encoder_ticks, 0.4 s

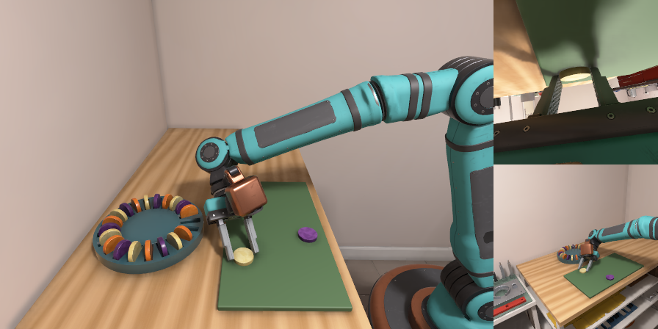R joints 7 17 97 45 93 -124, 739 74 27, -25 74 -63, -95 -32 0, 44. Base. Camera 757 515 455, -5 -89 -45, -100 5 1
2128,2237,3147,2555,3108,638,44,0,0,2048

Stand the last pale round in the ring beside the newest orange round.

2118,2219,3125,2508,3090,678,40,0,0,2048
